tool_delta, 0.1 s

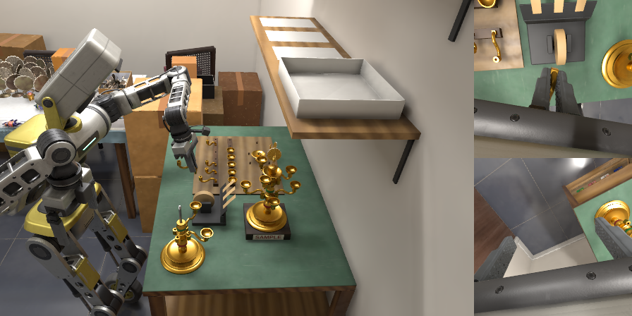R -341 618 582, 0 100 0, 21 0 98, 110. L -121 770 1003, 26 96 -7, -23 0 -97, 9. Base. Camera 966, 3 58 81, 100 -5 0

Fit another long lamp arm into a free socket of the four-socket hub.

R500500500500500500500 L504554495498500506491 B500500500
